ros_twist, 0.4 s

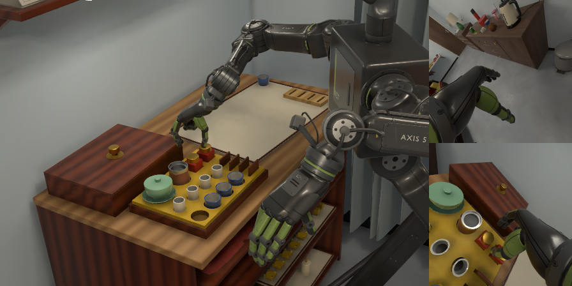R 476 -221 915, 2 1 -100, 93 -36 2, 56, tips 14 11 125, 24 83 125, 7 83 125, -10 41 65, -22 40 59. L 341 490 1097, 0 0 -100, -92 -38 0, 96, tips 15 12 123, 21 -106 124, 4 -106 125, -13 -107 122, -28 -104 102. Base. Camera 497 1296 1750, -5 -87 -49, -99 9 -6

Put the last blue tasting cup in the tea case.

right_twist: {linear: {x: -0.024, y: -0.211, z: 0.003}, angular: {x: -0.01, y: 0.00, z: -0.14}}
right_gripper: {position: 0.057}
right_thumb: {thumb_x: 0.000, thumb_y: 0.000, thumb_z: 0.000}
right_index: {index_x: 0.000, index_y: 0.000, index_z: 0.000}
right_middle: {middle_x: 0.000, middle_y: 0.000, middle_z: 0.000}
right_ring: {ring_x: 0.000, ring_y: -0.003, ring_z: 0.002}
right_little: {little_x: 0.000, little_y: 0.000, little_z: 0.000}
left_twist: {linear: {x: 0.000, y: -0.002, z: 0.001}, angular: {x: 0.00, y: 0.00, z: 0.00}}
left_gripper: {position: 0.096}
left_thumb: {thumb_x: 0.000, thumb_y: 0.000, thumb_z: 0.000}
left_index: {index_x: 0.000, index_y: 0.000, index_z: 0.000}
left_middle: {middle_x: 0.000, middle_y: 0.000, middle_z: 0.000}
left_ring: {ring_x: 0.000, ring_y: 0.000, ring_z: 0.000}
left_little: {little_x: 0.000, little_y: 0.000, little_z: 0.000}
cmd_vel: {linear: {x: 0.000, y: 0.000}, angular: {z: 0.000}}
